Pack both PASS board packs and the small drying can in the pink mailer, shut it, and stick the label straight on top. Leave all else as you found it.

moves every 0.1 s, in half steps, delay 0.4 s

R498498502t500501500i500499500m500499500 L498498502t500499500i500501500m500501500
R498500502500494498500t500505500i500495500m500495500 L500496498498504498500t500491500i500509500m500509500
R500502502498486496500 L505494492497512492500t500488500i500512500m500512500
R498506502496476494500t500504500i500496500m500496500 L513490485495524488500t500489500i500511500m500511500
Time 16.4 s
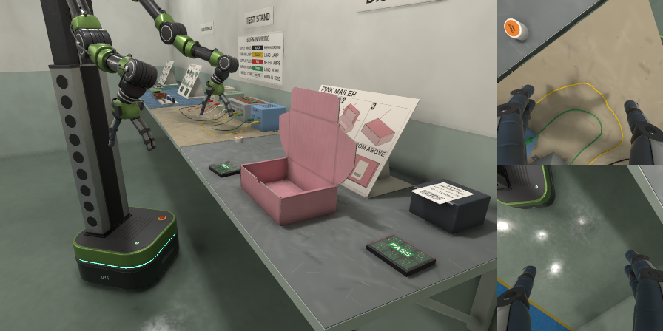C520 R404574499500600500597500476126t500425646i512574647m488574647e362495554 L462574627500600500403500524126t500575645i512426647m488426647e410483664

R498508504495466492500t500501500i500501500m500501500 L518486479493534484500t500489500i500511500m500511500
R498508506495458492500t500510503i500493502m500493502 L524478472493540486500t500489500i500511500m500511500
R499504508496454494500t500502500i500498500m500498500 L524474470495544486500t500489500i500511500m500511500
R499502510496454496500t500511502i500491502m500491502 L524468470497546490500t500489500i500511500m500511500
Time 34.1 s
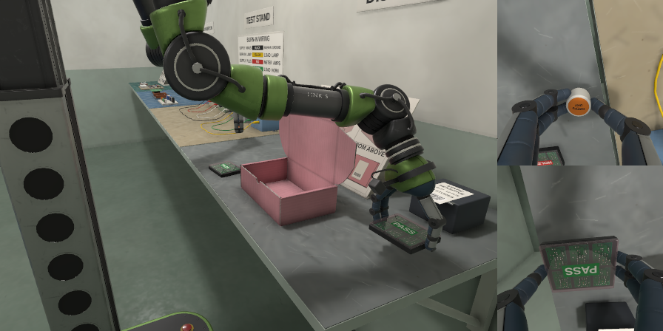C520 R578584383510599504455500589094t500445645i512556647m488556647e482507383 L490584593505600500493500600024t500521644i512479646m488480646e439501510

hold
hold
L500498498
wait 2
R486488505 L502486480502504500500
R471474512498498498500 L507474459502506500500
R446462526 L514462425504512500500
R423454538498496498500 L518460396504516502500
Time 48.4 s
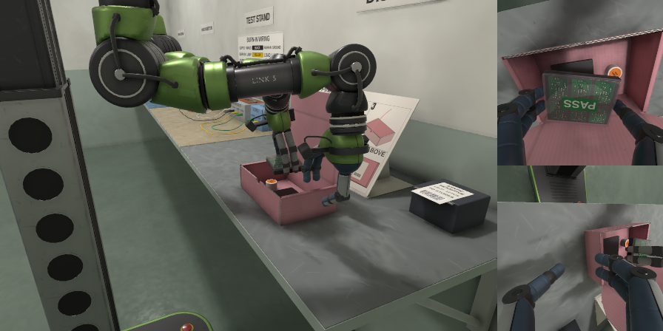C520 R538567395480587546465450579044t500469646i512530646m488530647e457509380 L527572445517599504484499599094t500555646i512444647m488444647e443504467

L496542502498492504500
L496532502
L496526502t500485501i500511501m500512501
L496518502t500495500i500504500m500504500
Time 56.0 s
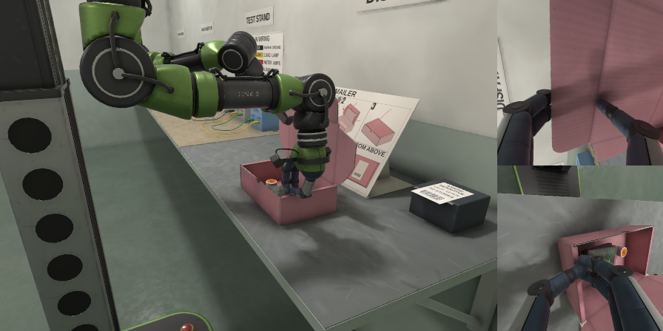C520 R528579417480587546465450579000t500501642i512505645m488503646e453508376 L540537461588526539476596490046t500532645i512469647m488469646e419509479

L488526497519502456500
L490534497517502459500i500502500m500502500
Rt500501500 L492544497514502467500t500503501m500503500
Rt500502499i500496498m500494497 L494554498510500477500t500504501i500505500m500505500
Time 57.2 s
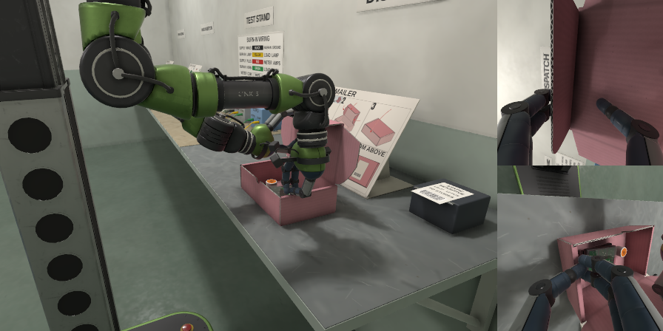C520 R528579417480587546465450579000t500501642i512506646m488504647e453508376 L536552459589475538523597510049t500532646i512466647m488466647e419509479

Rt500499500 L494488502497500510500
Rt500501499i500496498m500494497 L490464501495500512500
Rt500502499i500495498m500493497 L480442496491498519500
Rt500504499i500495498m500492497 L465432489490498525500i500503500
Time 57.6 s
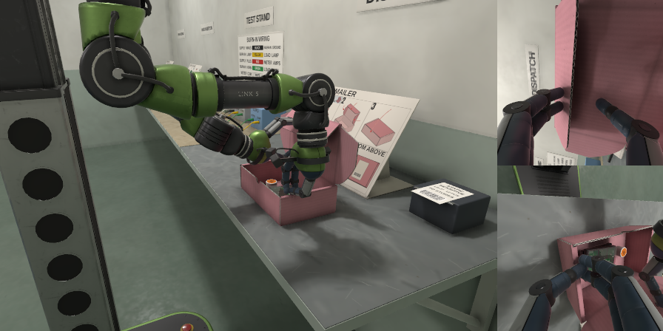C520 R528579417480587546465450579000t500501643i512507646m488505647e453508376 L534558458591486540513599505045t500532645i512469646m488469647e419509479

Rt500502501i500497499m500494498 L442434478486500533500i500501500m500502500
Rt500500501i500498499m500495498 L426446474487502537500t500496500i500500501m500500501
L421474486489512537500i500498501m500498501
Rt500498501i500498499m500496498 L426500506494524533500t500495500i500498501m500498501
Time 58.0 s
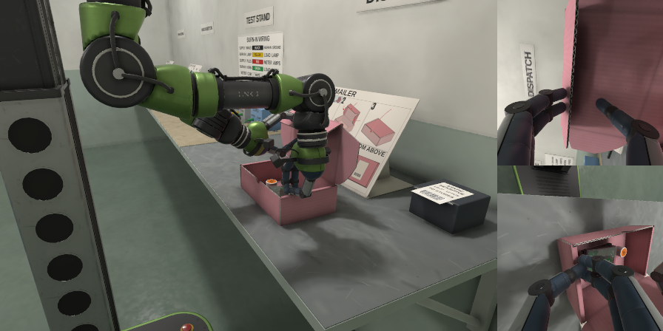C520 R528579417480587546465450579000t500501642i512506646m488504647e453508376 L532552458591494540506600502041t500532645i512473645m488473645e415509481

Rt500499500i500497499m500495497 L440522529500534528500t500496500m500498500
Rt500501500i500496499m500494497 L453530542502538524500t500496500
Rt500502499i500494498m500492497 L465530547504536520500t500496500i500499500m500499500
R498502500t500503499m500492497 L473526546503534518500t500496500
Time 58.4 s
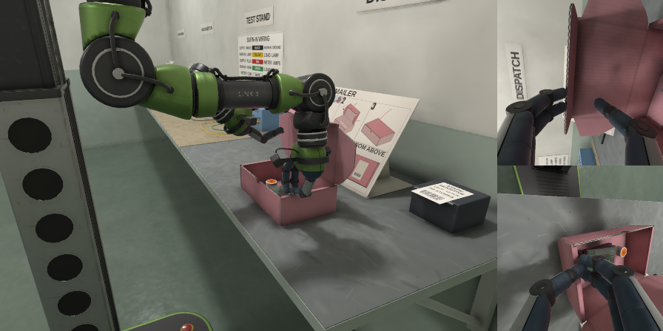C520 R528579417480587546465450579000t500501643i512507646m488505647e453508376 L521545454592515537485599495038t500529645i512473646m488473646e408508488

R498486496t500504498i500494497m500491496 L481522544503532516500t500496500
R503468492 L485520543503530514500t500496500
R515448483504500502500i500494497 L489516541503528512500t500496500
R532440475510500503500t500506497i500493497m500491496 L491514541503528512500t500496500
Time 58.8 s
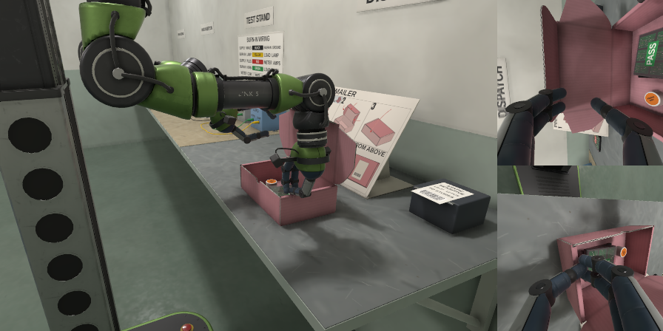C520 R528579417480587546465450579000t500501643i512506646m488504647e453508376 L513550460594529517471596501035t500524645i512472647m488471646e395505495

R563446463521502510500t500507496m500490495 L493512541503526510500t500496500
R593454453531502516500t500508496i500492497 L495512540503526510500t500496500
R614460445540500519500t500508495i500492496m500489494 L497512542505526510500t500496500
R620462445544500519500t500509495i500491496 L501510542505526510500t500496500
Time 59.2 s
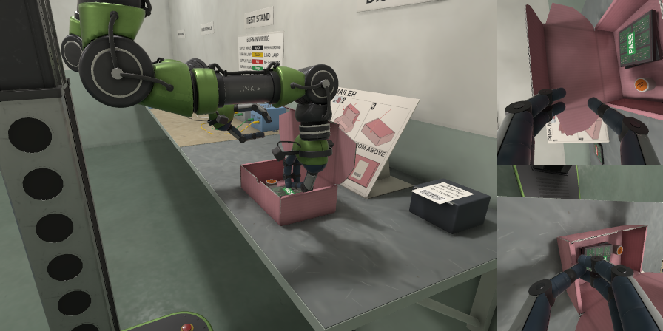C520 R529574416480586547466449579000t500500643i512506645m488504647e453508376 L511554467593536501464593508030t500519645i512471647m488471646e385503491

R617462459545500517500t500504498i500495498m500493497 L501508544503526508500t500496500
R609462478543500515500t500498501i500501500m500498499 L501506544503528508500t500496500
R586468499537500511500t500497502m500499500 L498506548503530508500t500496500
R561474515527500508500t500497501i500501500m500499499 L500504550503532508500t500496500
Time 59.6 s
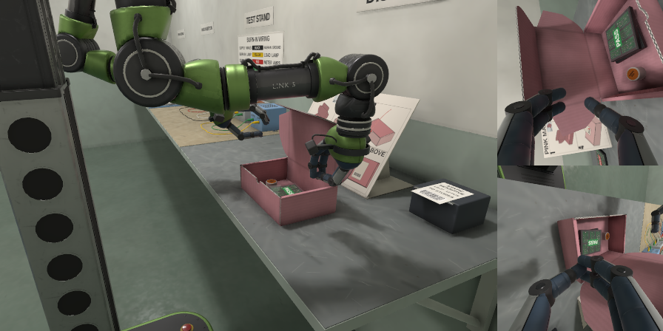C520 R544566409473574561471433568000t500501642i512505645m488503646e465509380 L510556474590542488460590515026t500514645i512471647m488471646e382502483

R533484518514500505500m500499499 L500504556501534508500t500496500
Rm500499499 L501504560501536508500t500499500i500502500m500502500
L503504564500540506500t500494497i500507499m500507499
L505504568498544506500t500498500i500505500m500505500
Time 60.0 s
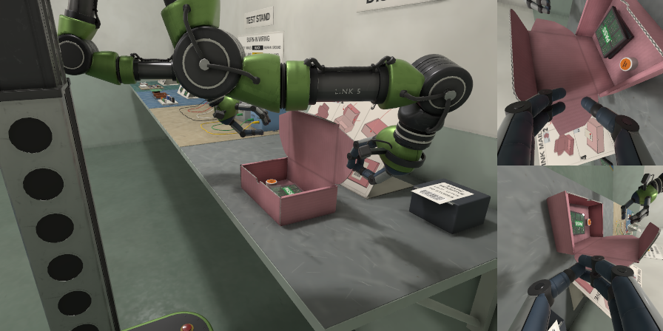C520 R562560406467554577478416550000t500499643i512506646m488504647e488506378 L510557481585546474459588523021t500509645i512471647m488471646e386503475

R498498500500500500500 L509502568498546506500i500505500m500504500
Rt500498501m500499500 L513502567498548506500i500504501m500504501
Rt500498500m500500499 L519500563498548504500i500504500m500504500
Rt500497500 L526500556496548504500i500505500m500505500
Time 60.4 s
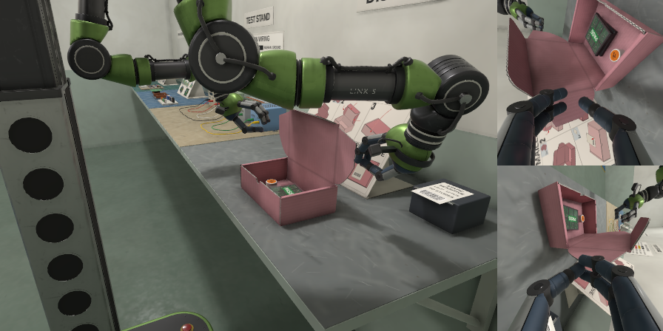C520 R565559408466551579480414546000t500498643i512506646m488504646e494504378 L511558490575550457461587532013t500505644i512475646m488475646e396506471

Rm500500499 L537498543496548504500i500506500m500505500
L544498531496546504500i500505500m500505500
L546498519496540504500i500505500m500505500
Rm500501501 L539498509498532502500i500505500m500505500
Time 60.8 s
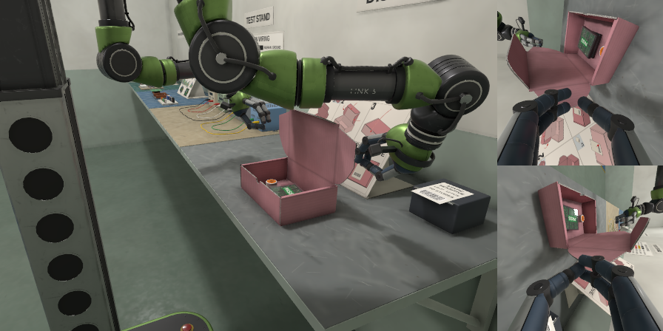C520 R565559408466550579480414546000t500498643i512506646m488504646e495504378 L513559501559551437469586540008t500505645i512479647m488479647e413509477

Ri500499500 L524498502500520502500i500505500m500505500
L510498499500510500500i500505500m500505500
Li500506500m500505500
Li500506500m500505500
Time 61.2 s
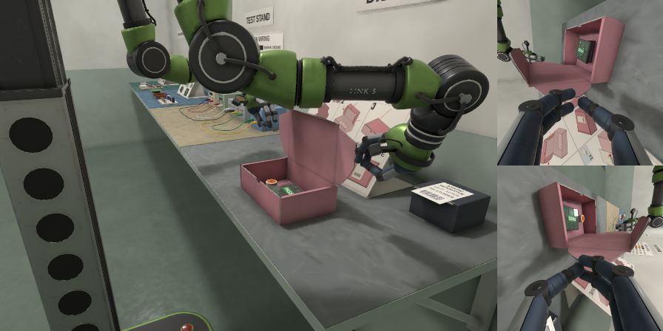C520 R565559408466551579480414546000t500497642i512506646m488504646e494504378 L520559506540550423477587544003t500505645i512485647m488485647e430508489

Li500505500m500505500
Lt500498499i500502499m500502499
R499500508 L502500496t500491496i500507497m500506497
R500502522502498500500 L509500487t500485492i500512494m500511495
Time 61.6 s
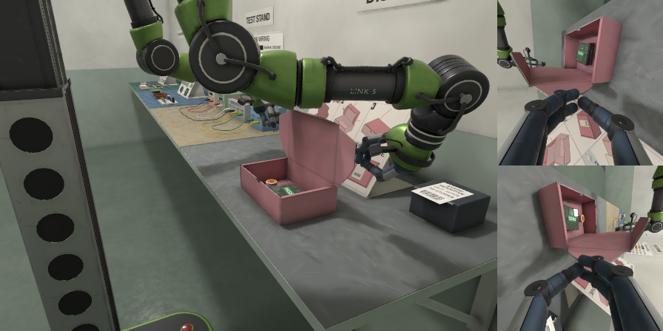C520 R565559408466550579480414546000t500496643i512506646m488504646e494504378 L522559506535550421480587546000t500505645i512491647m488491647e435506493

R496502532 L512500479t500485492i500512494m500511495
R493502535t500499501 L514500473t500493497i500506497m500506498
R486500529m500499500 L508498473t500500501i500501499m500499500
R482498521 L498498478t500501500i500499500
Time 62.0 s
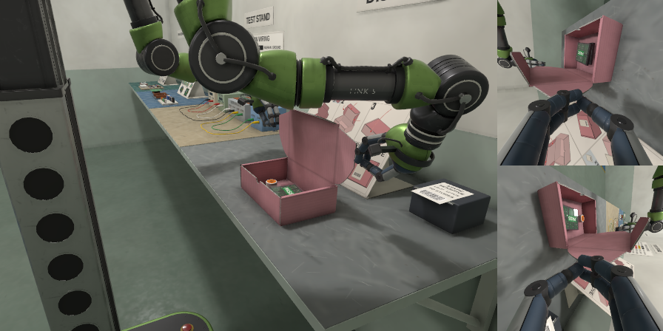C520 R565559409466550579480414546000t500496643i512506646m488504646e494504378 L522559505535550421480587546000t500503644i512495646m488494646e435506493

R479498512 L491498481i500501500
R476498506 L485500483
R474498502t500502499i500498499m500498498 L483500483t500497499i500504499m500503499
R472500504t500503499 L481500481500500500500t500490495i500509496m500508497
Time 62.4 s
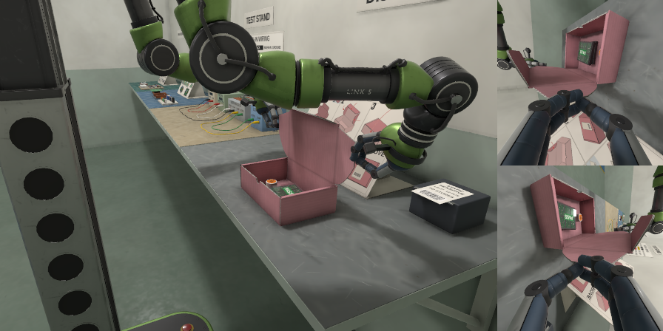C520 R564559414465550579479413545000t500496643i512506646m488504647e494504379 L525559501535550421480587546000t500502644i512495646m488494646e436506492

R468502504m500498499 L480502477t500493497i500505497m500505498
R464502505 L478502472500500500500t500496499i500501499m500501500
R458504503 L474502468
R452506502 L469504464t500498500
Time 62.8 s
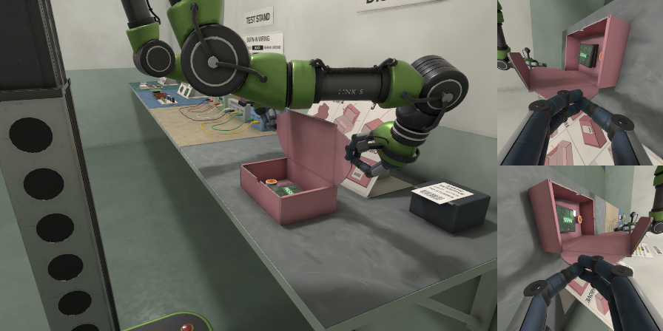C520 R561559414466550579479414546000t500495643i512505646m488503646e491505380 L522559499535550421480586546000t500503644i512496646m488495645e433507490

R448506504 L467506460
R442506508t500502500 L468506454t500498499
R443504518 L474504448
R444504528 L484504441
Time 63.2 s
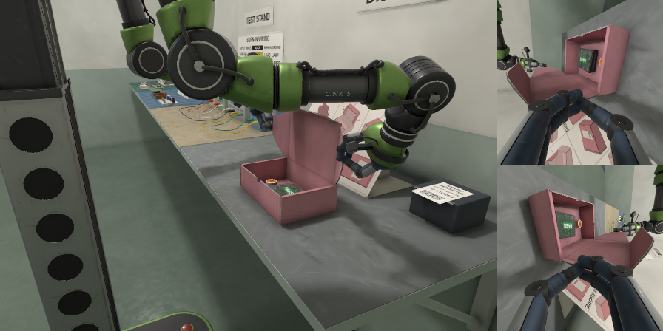C520 R555559414466550579479414546000t500497642i512505645m488504646e486506380 L518559496535551421479586546000t500502643i512495646m488495646e429508488

R449502536t500503499m500497499 L493502440t500497499
R457500539 L502500444i500503499
R467500541t500504499i500497499m500497499 L506500451t500496498i500504498m500502499
R475500538t500505498m500496498 L509500457t500495498i500505498m500503499
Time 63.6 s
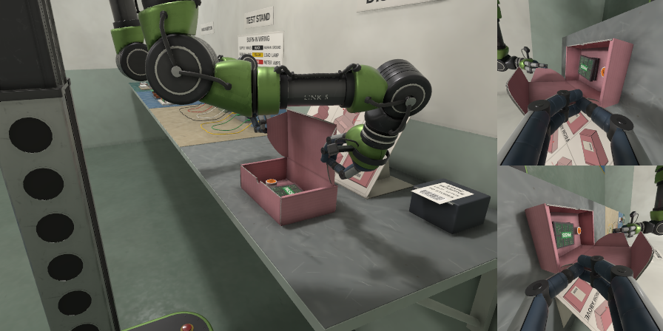C520 R547560416465550579480413546000t500497643i512505645m488503646e477508380 L514560488535551421480586546000t500503644i512495646m488495646e423509483

R480500530t500506498i500496498m500495498 L508500467t500494498i500505498
R487500519t500507497i500495498m500494497 L504498480t500494497i500506497m500504498
R496498500t500508497m500493497 L498498498t500493496m500504498
R506498479t500501500i500499500m500498499 L489498519t500499499i500502499m500499500
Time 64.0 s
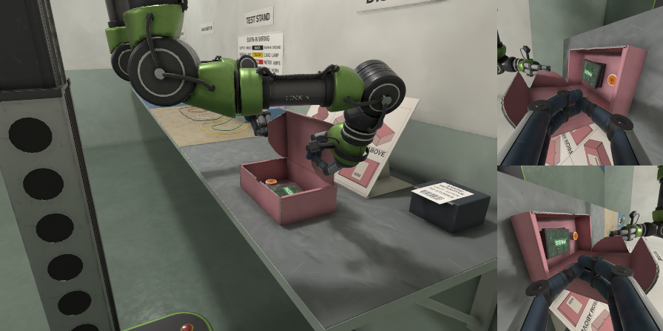C520 R540560422465550579480413546000t500497643i512505646m488503646e471509380 L515561479535551421480586546000t500502644i512495646m488496645e420509481

R517498459t500499501i500501500m500499500 L481500542t500501500i500501500
R526498442t500499500m500500499 L474500558i500501500
R529500438m500499500 L473500564i500501500m500499500
R528500442i500499500 L476498560
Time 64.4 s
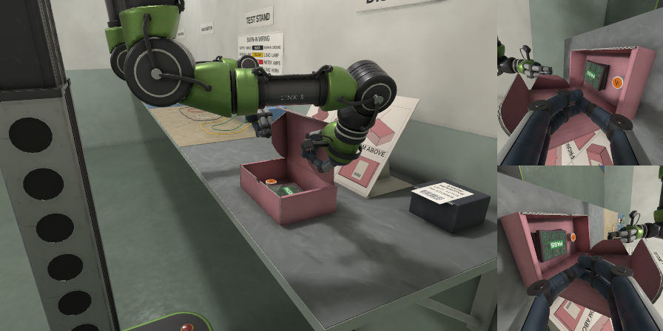C520 R539560424465550579480413545000t500498643i512505646m488503646e469509380 L515561477535550421480586546000t500502643i512496645m488496645e419509481

R520498450498504498500t500497501i500501500m500502500 L478496548502496500500t500502501i500498500m500497501
R511494457494512496500t500486502i500511501m500512501 L477490538504488502500t500513502i500488501m500488502
R507490459492522495500t500477502i500518501m500518500 L474484532508476503500t500525502i500482501m500481502
R509486459487534493500t500474500i500522500m500524500 L472476534512466503500t500526500i500476500m500478500
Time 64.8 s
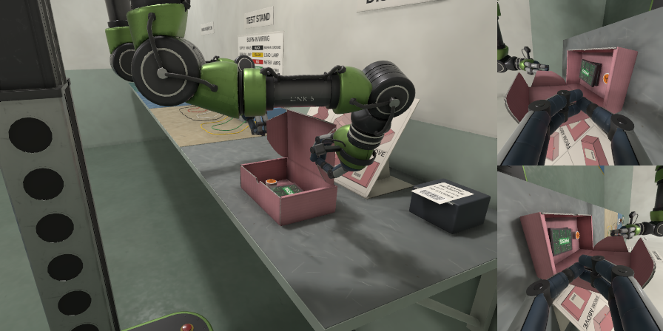C520 R543560416465550580480413545000t500497644i512507646m488504647e472509380 L512561486535550421480587546000t500503644i512495646m488494645e419509481

R513484463487540493500t500482500i500516500m500519500 L476474534514460503500t500517500i500483500
R518482471485544493500m500512500 L486472533514456503500
R523482480487546493500 L496472530514454503500t500503500m500496500
R525482490487546493500t500499500m500501500 L504472528512454503500
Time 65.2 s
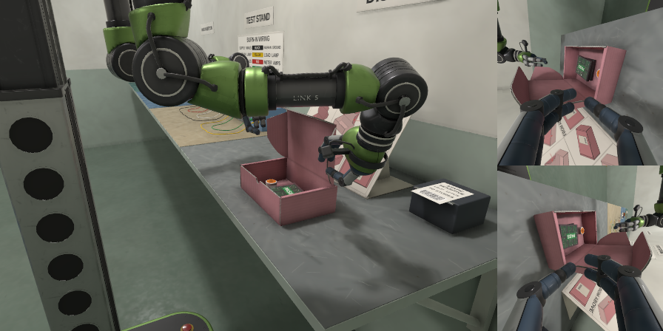C520 R546560408472553580482415549019t500481646i512518647m488516647e473508379 L508559493541553426475585546020t500520646i512483647m488481647e418509480

R524482500489546493500 L512474521512454501500
R523480510489546491500 L517474515512454501500
R519480517489546491500 L521478506514454501500
R516480523489546491500 L524480500514454499500
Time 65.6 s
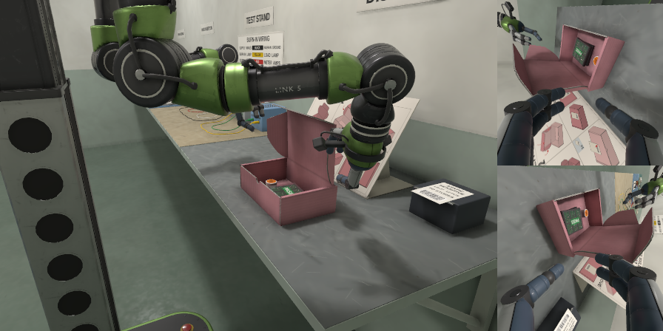C520 R550557403495560580492420559046t500468646i512530647m488531647e466509380 L506555499557559443462580545045t500532646i512470647m488469646e410509476

R514480527489546491500 L528484494514454499500
R510480531491546489500 L531486488512454499500
R509478533493546488500 L533486485512456499500
R505480534493546488500 L533488481512456499500
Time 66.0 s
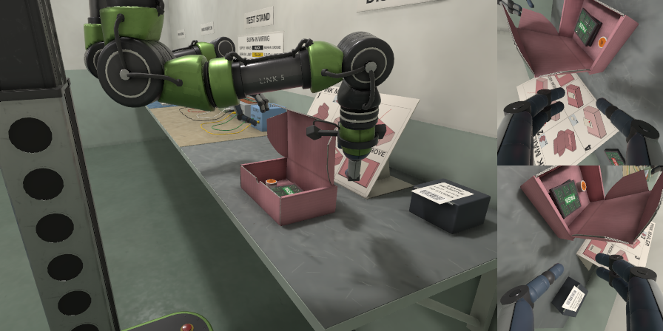C520 R555554405519564574505424565046t500467645i512530647m488531647e460509380 L510551502568564464449577539045t500532645i512470647m488469647e406508473

R505480536493546488500 L531490480514456497500
R503482534495546486500 L530490476514454497500
R501482536495544486500 L530492474514454495500
R497486536497544486500 L532494470514454495500
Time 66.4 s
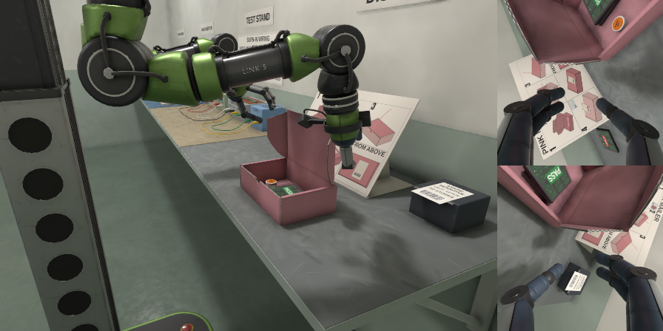C520 R557551410541566562518427566046t500467645i512530647m488531647e453508379 L515549500575565488440574531045t500532645i512470647m488469647e403508475

R495488537497538486500 L530496470512458495500
R492492533497532488500 L524496470512466497500
R492494525497524492500 L516498479508476497500
hold
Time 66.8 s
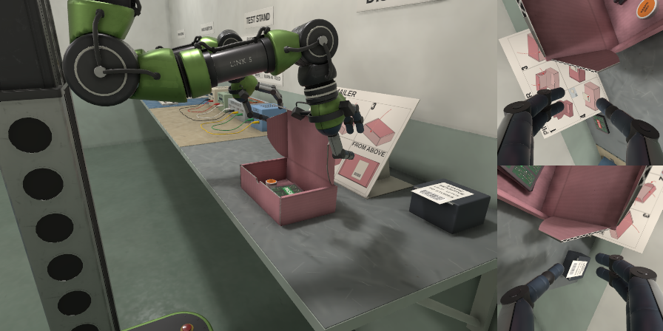C520 R558548416560565546530428562046t500467645i512530647m488531647e448507376 L521547497576564513435573520045t500532645i512470647m488469647e404508479

R496498506500506498500
L498500498
hold
hold
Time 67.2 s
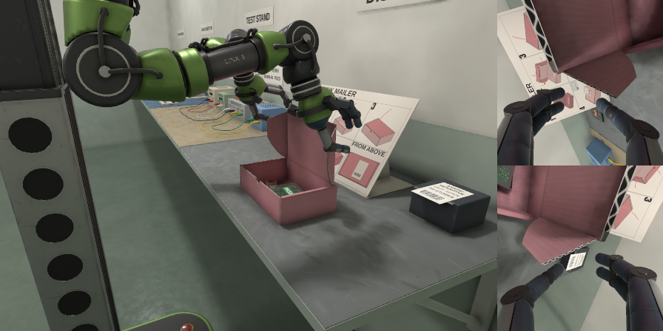C520 R558547420572562533536427557046t500467645i512530647m488531647e448507372 L525547493572561531433573512045t500532645i512470647m488469647e411509481

hold
hold
R498500498
hold
hold
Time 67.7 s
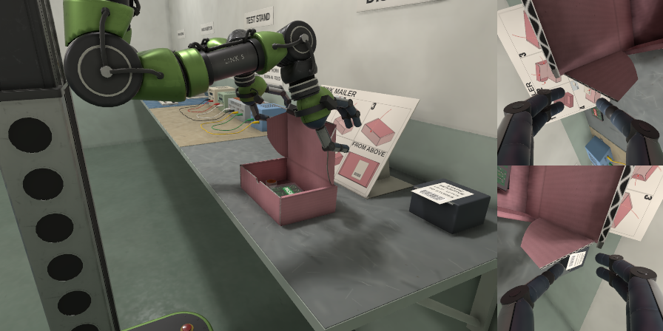C520 R558547421572561532537426557046t500467645i512530647m488531647e448507372 L525547493572561532433573511045t500532645i512470647m488469647e411509481

R491498513498500500500 L505498484
R484498527 L512498469500500502500
R479500542 L517498457
R475502546 L516500453
R471506542502500498500t500501500 L514502453500500498500
R466508533503500492500 L507506455502500494500
R461512515509500481500 L491508461505500486500
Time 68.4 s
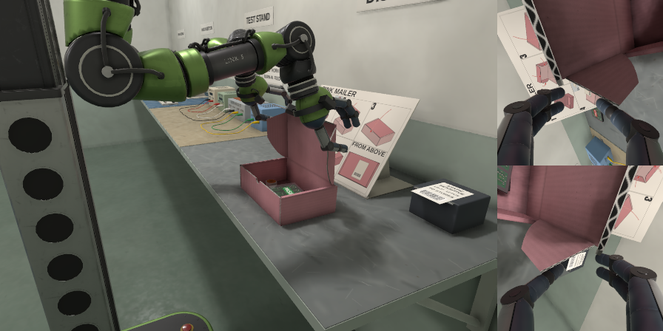C520 R557547422572561532537427557046t500467645i512530647m488531647e449507371 L526547491572561532433573511045t500532645i512470647m488469647e413509481

R456514499512500473500 L477510468508502477500
R451516488515500465500 L464514473512502471500t500499500
R448518482517500461500 L458516477514500467500
R448524480519498458500 L454520477515500463500
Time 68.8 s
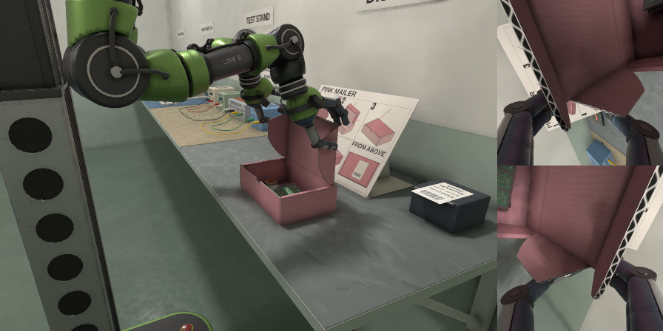C520 R553548429573560532536426557046t500468645i512531647m488531647e450507369 L529548484572561533433573512046t500532645i512470647m488469647e416509480

R448530480519498458500 L454526479517500459500
R452532482517498461500 L454532479517502457500
R457534485515498463500 L454536479517502457500
R463534487514498467500i500497499 L456540481517502459500
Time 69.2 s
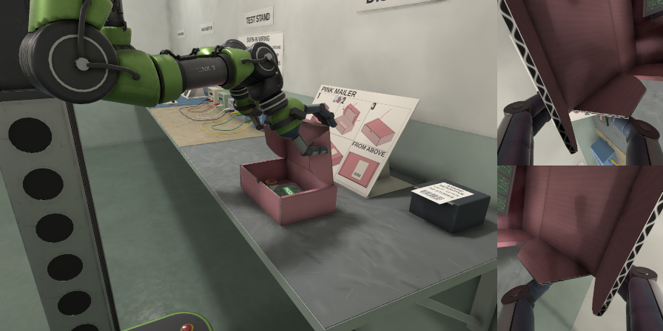C520 R546550428583544535522417551046t500468645i512532647m488531647e441504359 L525550479580548536444581517046t500532645i512470647m488469647e408508483

R467536488514498471500t500499500 L458544481515502463500
R465544485510498479500 L457552483510502473500
R462552481 L453556486503500488500
R460554473498500506500i500499500 L451556492496500506500
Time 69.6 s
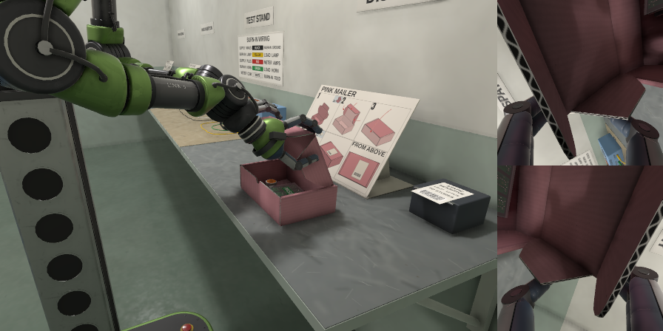C520 R539554425590521539502410543046t500468645i512533647m488531647e438499348 L517554476588524540464590526045t500532645i512470647m488469647e400507489

R464552469492500521500 L452550498490500523500
R470544470488500529500i500500501 L460542501488500529500
R476534476488500529500 L468532502488500527500
R485522485 L480520504491500519500i500502499
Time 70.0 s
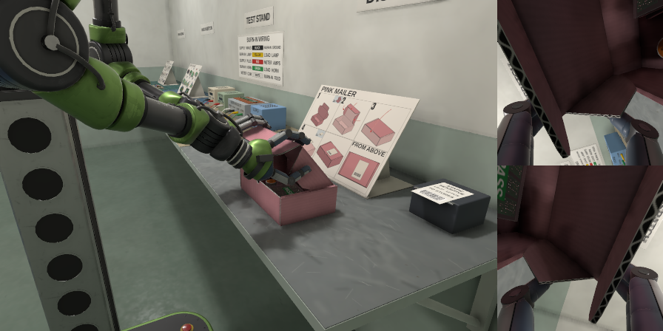C520 R533561423591506540490408537046t500468645i512530646m488531647e441498343 L510561473591506540480592533045t500532645i512469647m488469647e401507493

R493508492495500510500 L490506503i500503499
R504484496496500506500i500497499 L500482506496500506500
R512460497497500508500i500496499 L507458512497500508500
R518432497495500510500 L509432515497500510500
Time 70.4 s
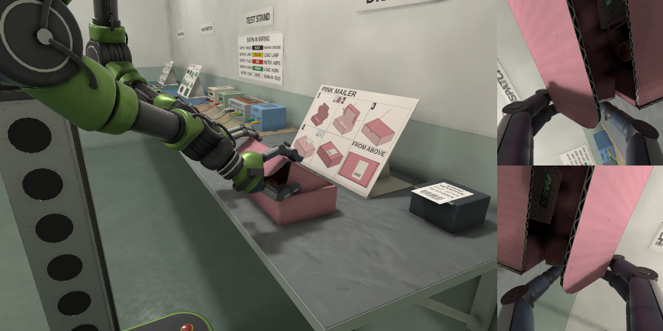C520 R528569418590519539501409542047t500468645i512533647m488531647e440497341 L504569472590520540468591527046t500532645i512467647m488469647e399506495

R518414497495500512500 L509416517495500512500i500501500
R516414497495500512500 L509416513495500510500i500499500
R514428499497500510500t500504500i500495500m500495500 L505426510495500510500t500496500i500503500m500504500
R526452498499502508500t500512500i500499500m500488500 L494438506495496508500t500497499i500502500m500502499
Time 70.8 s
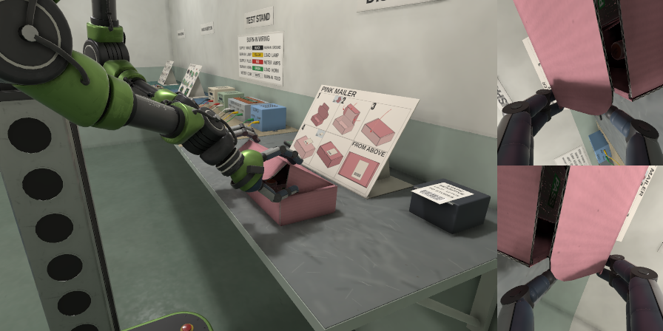C520 R528568417588526539507411544047t500468645i512532647m488531647e437496341 L503568473588526539463589525045t500532645i512469646m488469647e397505496

R546474497502502506500t500504500i500499500m500498499 L484442501493492509500t500491498i500507499m500507499
R574486492507504508500t500506498i500494499m500495498 L478438480485486509500t500499500i500500501m500501500
R597490489511506509500t500503500i500497500m500496500 L478434453475484512500t500493498i500505499m500506499
R617494485515506513500t500504500i500495500m500496500 L492446424465482513500t500502501i500499501m500499501
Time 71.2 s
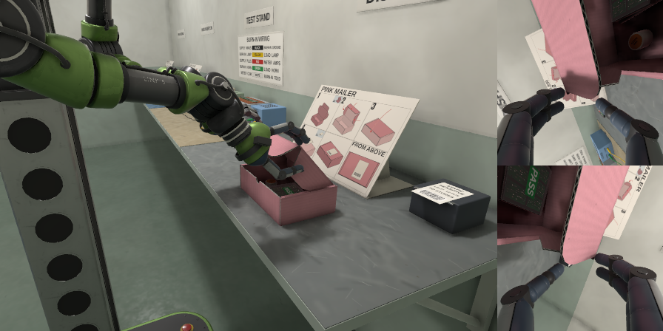C520 R530555416586533538513413547044t500468645i512529646m488530647e430494342 L504555475586533538457587522044t500531646i512470646m488470647e393504496

R629500482517504515500t500503501i500496501m500496501 L509466403459484511500i500501500m500500501
R635514480517500513500i500496500m500498500 L524488390457484511500
R635528480519498507500t500502500i500499500 L531500385459486511500
R627550480522496500500t500509497i500493498m500493498 L529506402467488511500
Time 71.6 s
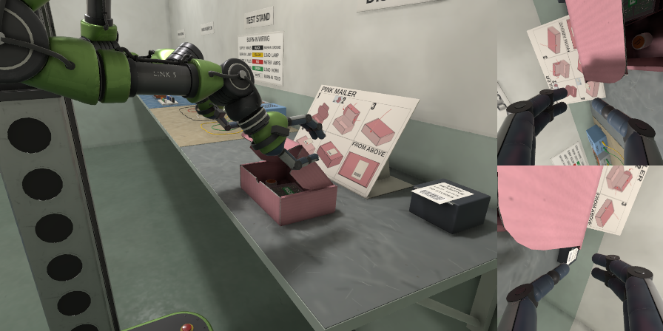C520 R540552415585536537518412544030t500477645i512525646m488523646e427498355 L501545473582541540451586512034t500525644i512473646m488474646e393504496

R617566481526496494500t500501500i500498500m500499500 L522506424475492508500
R607578482527494490500m500501500 L511504457
R597582481527494486500m500503501 L502502480492498503500
R589582481525496486500t500498501
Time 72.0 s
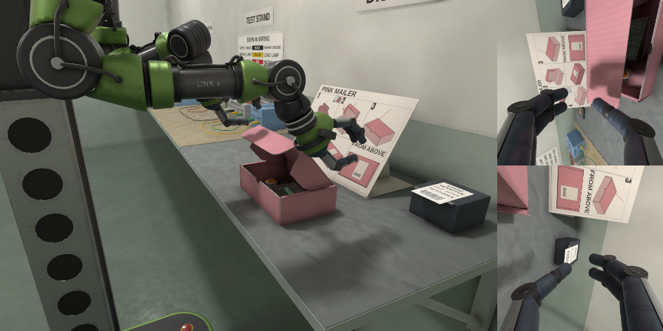C520 R562553413583539540525410535024t500480645i512521647m488520647e438505373 L504541456575555536446583487036t500527645i512474646m488474647e404507491

R579576482523498488500 L498498500498500500500
R563564483517500491500t500499500
R547550486512500495500
R525530492506500498500
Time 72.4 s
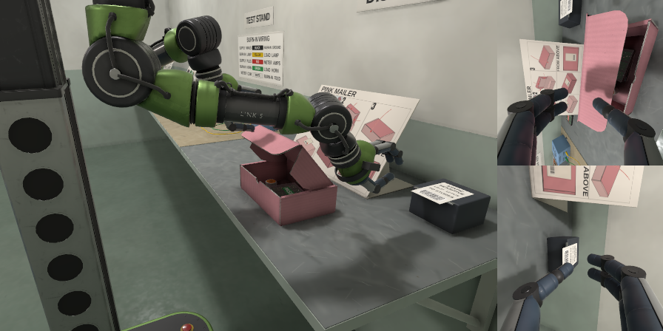C520 R582565411583528549520404521020t500481645i512519646m488518646e456509379 L507542447572562532443579476036t500527645i512474646m488474647e410508486

hold
hold
hold
R498498502
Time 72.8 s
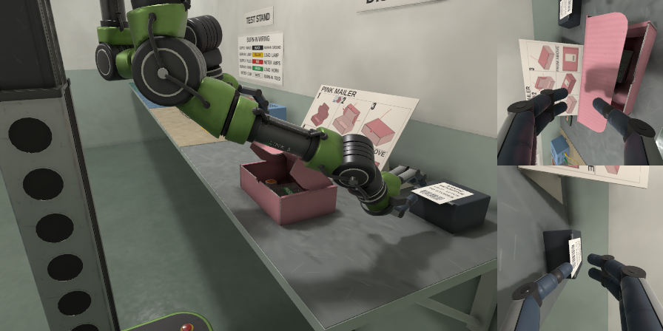C520 R594577408584517552513401510022t500480646i512519647m488519647e474508380 L507542446572562532443578475036t500527645i512474646m488474647e410508486

hold
R504504504502500498500 L504504502
R511510509505500492500 L512510505498498500500
R517516515509500487500 L519520509498498502500
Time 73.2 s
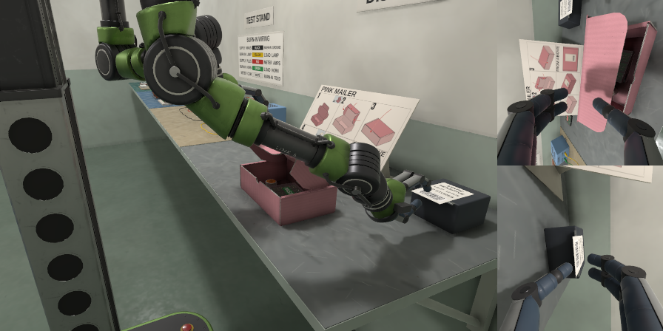C520 R596578407584516552513401509022t500480645i512519647m488519647e477508380 L507542446572562532443579475036t500527645i512474646m488474647e410508486

R519520517511502485500 L523532512496498504500
R519518517509502485500 L523538512496500506500
R521514516507502487500 L519538511
R525508516505500490500 L515536507498500506500
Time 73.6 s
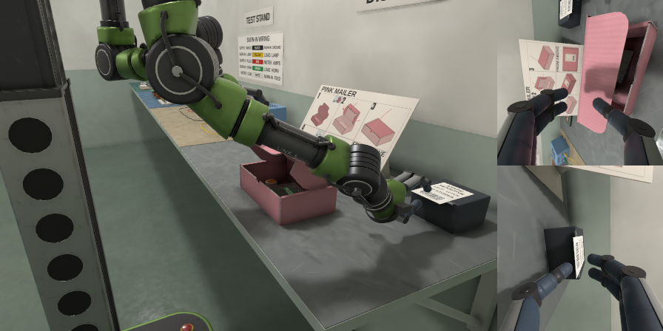C520 R596579408584514553512401508022t500480645i512519647m488519647e478508380 L508543447572562532443579475036t500527645i512474646m488474647e410509485

R527504518504500494500 L510536505498500506500
R523500514502500496500t500505500i500495500m500495500 L508536505497500508500
L506536506495500510500
Rt500505500i500495500m500495500 L504536506495500512500
